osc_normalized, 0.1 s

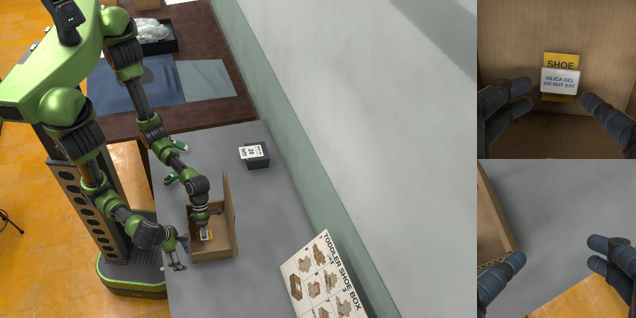R 385 -362 157, 45 -22 -87, -6 -97 22, 60, tips 0 -39 146, 12 38 146, -12 38 146. L 426 -183 68, 2 3 -100, 26 -97 -2, 47, tips 0 33 145, 12 -31 146, -12 -31 147. Base. Camera 609 -913 1444, -4 63 -77, 100 9 3

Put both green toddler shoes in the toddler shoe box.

[0.000, 0.000, 0.000, 0.000, 0.000, 0.000, 0.05, 0.000, 0.000, 0.000, 0.000, 0.000, 0.000, 0.000, 0.000, 0.000, -0.020, 0.045, 0.096, 0.020, -0.051, -0.029, 0.17, 0.000, 0.000, 0.000, 0.000, 0.000, 0.000, 0.000, 0.000, 0.000, 0.000, 0.000, 0.000]
